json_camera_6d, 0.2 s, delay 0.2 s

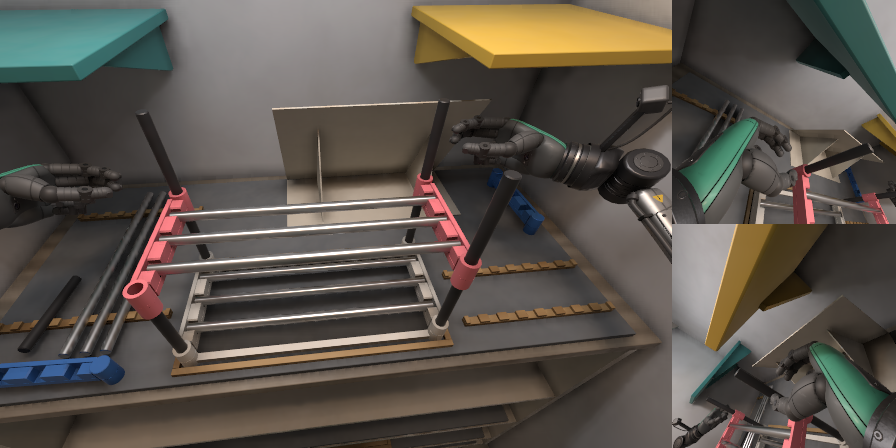R 200 -129 469, -99 9 -6, -10 -68 72, 28, tips 15 25 124, 24 68 126, 6 68 125, -10 40 66, -21 40 59. L -333 -54 438, 94 0 35, 31 48 -82, 27, tips 15 -26 124, 24 -68 126, 6 -68 125, -10 -40 66, -22 -39 59. Base. Head -6 40. Camera 506, 1 -72 -69
{"right": {"position": [0.200, -0.129, 0.469], "rotation": [-0.022, -0.725, -0.689, -0.104, -0.684, 0.722], "gripper": 0.028, "thumb": [0.015, 0.025, 0.124], "index": [0.024, 0.068, 0.126], "middle": [0.006, 0.068, 0.125], "ring": [-0.010, 0.040, 0.066], "little": [-0.021, 0.040, 0.059]}, "left": {"position": [-0.333, -0.054, 0.438], "rotation": [0.173, -0.877, -0.448, 0.308, 0.480, -0.821], "gripper": 0.027, "thumb": [0.015, -0.026, 0.124], "index": [0.024, -0.068, 0.126], "middle": [0.006, -0.068, 0.125], "ring": [-0.010, -0.040, 0.066], "little": [-0.022, -0.039, 0.059]}, "base": [0.000, 0.000, 0.000], "head": [-0.101, 0.699]}

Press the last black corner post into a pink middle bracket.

{"right": {"position": [0.200, -0.129, 0.469], "rotation": [-0.022, -0.725, -0.689, -0.104, -0.683, 0.723], "gripper": 0.028, "thumb": [0.015, 0.026, 0.125], "index": [0.024, 0.068, 0.126], "middle": [0.006, 0.068, 0.125], "ring": [-0.010, 0.040, 0.066], "little": [-0.021, 0.040, 0.059]}, "left": {"position": [-0.370, -0.014, 0.456], "rotation": [0.257, -0.946, -0.197, 0.490, 0.304, -0.817], "gripper": 0.028, "thumb": [0.015, -0.025, 0.125], "index": [0.024, -0.068, 0.126], "middle": [0.006, -0.068, 0.125], "ring": [-0.010, -0.041, 0.066], "little": [-0.021, -0.039, 0.059]}, "base": [0.000, 0.000, 0.000], "head": [-0.100, 0.699]}
